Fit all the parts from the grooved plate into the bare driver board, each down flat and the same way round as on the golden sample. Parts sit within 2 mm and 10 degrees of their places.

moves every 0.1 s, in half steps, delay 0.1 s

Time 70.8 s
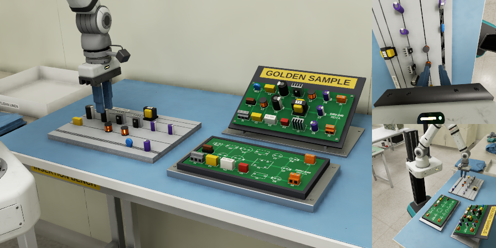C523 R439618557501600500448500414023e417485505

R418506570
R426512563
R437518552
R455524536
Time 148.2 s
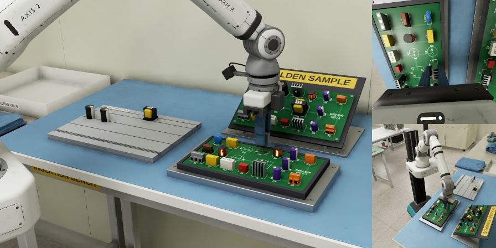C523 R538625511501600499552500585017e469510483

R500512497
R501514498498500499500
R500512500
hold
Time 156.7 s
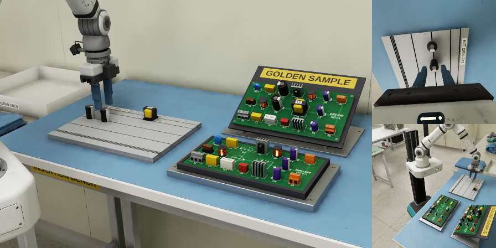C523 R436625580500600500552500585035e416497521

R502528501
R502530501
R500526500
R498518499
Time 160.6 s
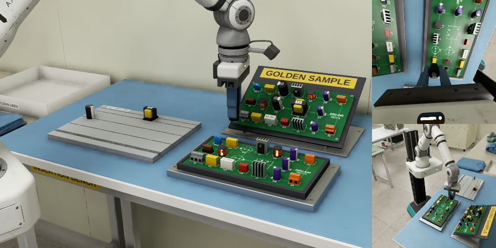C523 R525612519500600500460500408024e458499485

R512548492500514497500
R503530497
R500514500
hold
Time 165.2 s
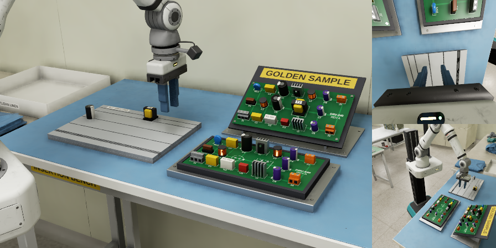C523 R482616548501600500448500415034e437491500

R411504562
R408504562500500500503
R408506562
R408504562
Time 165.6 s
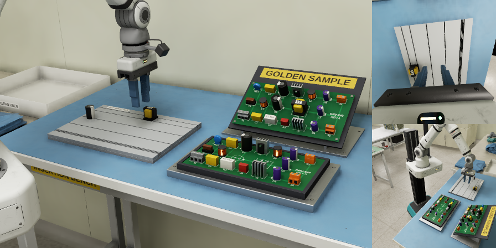C523 R462617562501600500447500415034e427491507

R408504562
R408504562
R410508561
R415512557
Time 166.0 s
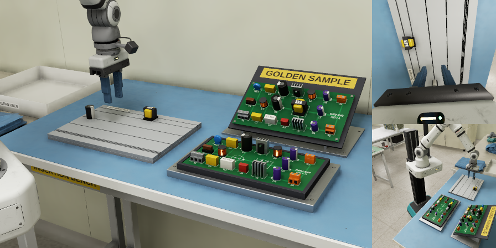C523 R442618575501600500447500415037e418492515

R427518549
R443522539
R466524524
R486522511
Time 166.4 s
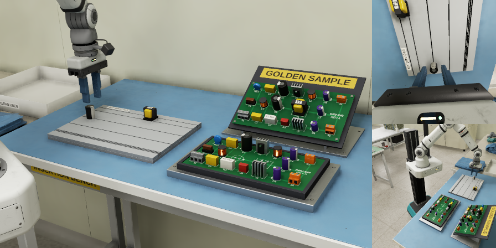C523 R426621586501600500448500415037e410497522

R495514503
hold
hold
hold
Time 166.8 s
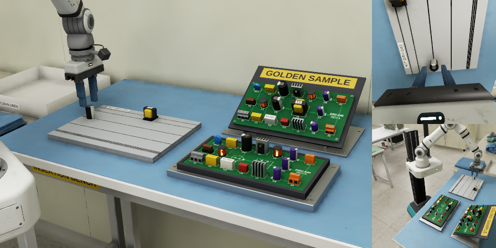C523 R424624587500600500448500415037e409499524

R501510498
R500520500
R500528500
R500530500
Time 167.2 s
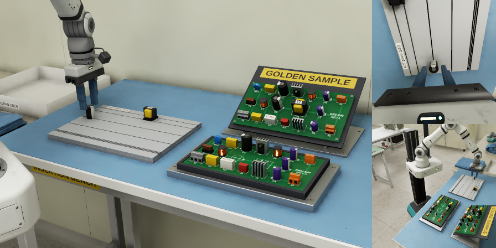C523 R424627587500600500448500415037e410500525

R500526500
R500518500
hold
hold
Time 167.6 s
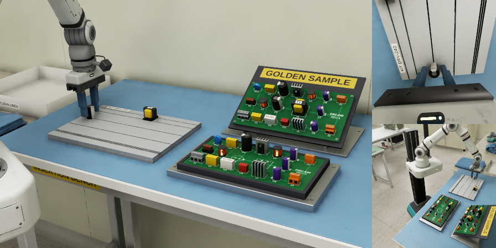C523 R424632587500600500448500415037e410503528

R500500500500500500463
R500500500
hold
hold
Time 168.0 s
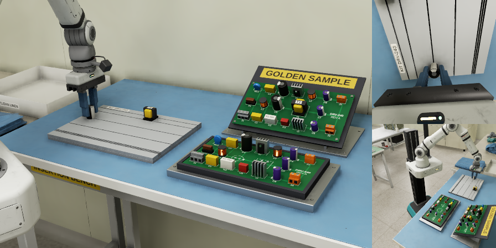C523 R424632587500600500448500415024e410503528

hold
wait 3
R500486500
R500470500
R503450497
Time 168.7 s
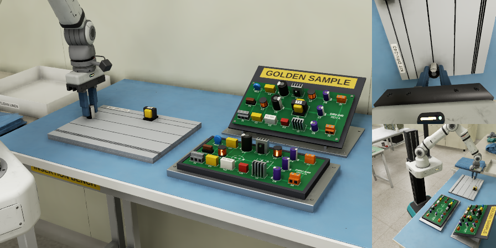C523 R424631587500600500448500415024e410503527

R509436492
R531434474
R553442453
R573460438
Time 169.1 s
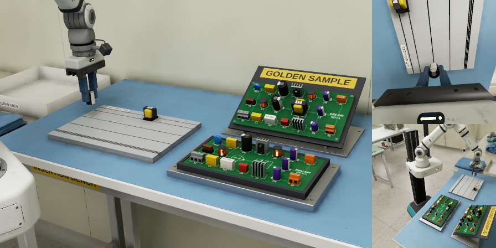C523 R427619585500600500448500415024e410495521

R581478432
R584488431
R585492430
R583494429
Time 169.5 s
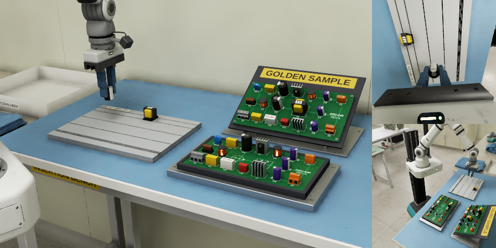C523 R444613571500600500447500415024e418489510

R583494429
R583494429
R585492430500500500500
R585494430
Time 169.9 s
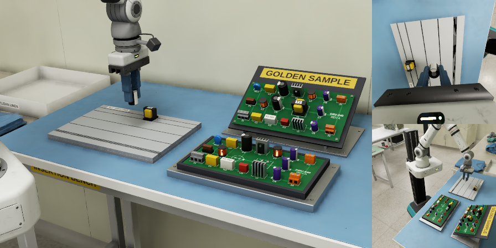C523 R462612556500600500448500415024e426486502

R583494429
R582494430
R582494430
R583494429
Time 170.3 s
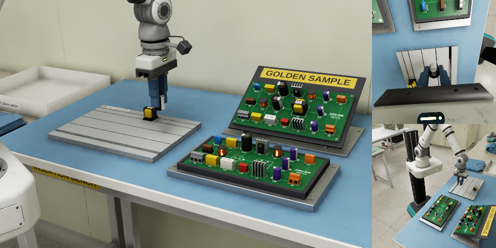C523 R480611541500600501447500415024e434486494

R585492430
R585492430
R583494429
R583496429
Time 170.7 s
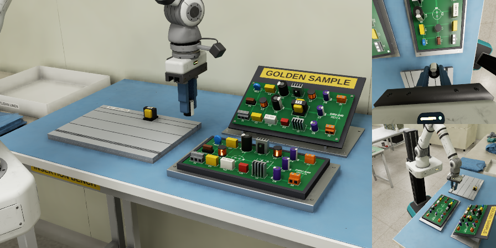C523 R498609526500600500448500415024e443487487

R582500430
R580514433
R572528440
R547546461
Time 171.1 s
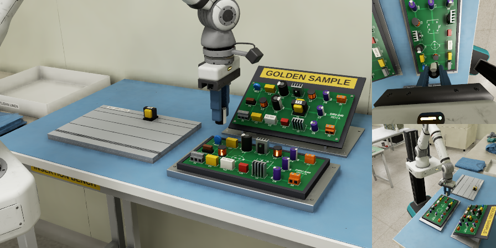C523 R516610511500600500448500415024e452491480

R522554482
R507546495
R501530498
R500514500
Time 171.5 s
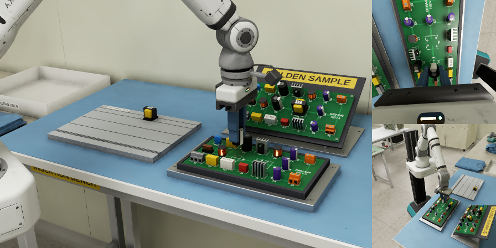C523 R523620505500600500448500415024e460498479

hold
R499500502
hold
hold
R497506500
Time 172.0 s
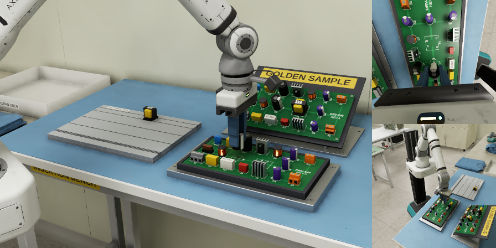C523 R523622505500600500448500415024e461499480

R497512500
R500518500
R500518500
R500516500
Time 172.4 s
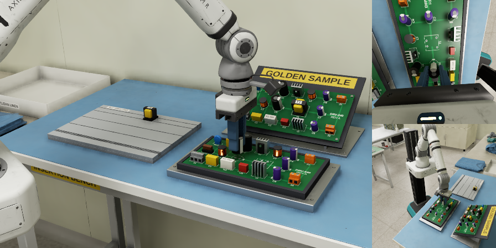C523 R523625505500600500448500415024e462500480

R500512500
R500508500
hold
R498500499
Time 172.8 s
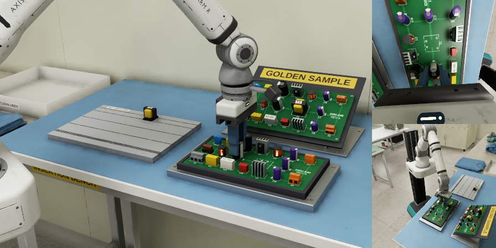C523 R523627505500600500448500415024e463502481

R498502499
R500504500
R500508500
hold
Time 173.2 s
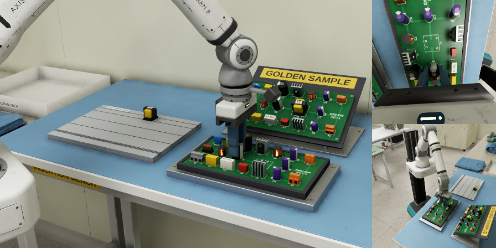C523 R523628505500600500448500415024e463502481

hold
R500502500500500500510
hold
hold
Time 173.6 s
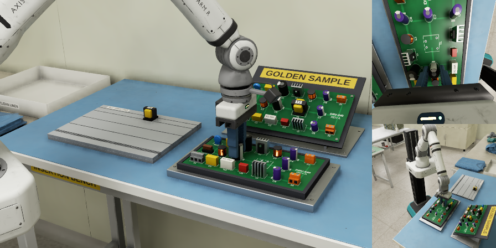C523 R523629505500600500448500415031e464502481

hold
R500496500
R500486500
R499470502
